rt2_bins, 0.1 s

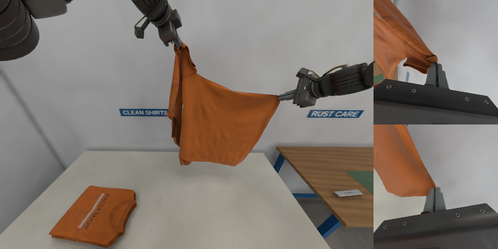R 722 -403 664, 81 26 -52, 59 -32 75, 2. L 740 57 873, 81 -31 -49, 56 21 80, 3. Base. Head 2 30. Camera 141 3 853, 86 3 -50, 3 -100 0

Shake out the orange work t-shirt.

0 132 123 138 123 127 126 255 129 128 128 130 126 128 248 128 128 128 128 128
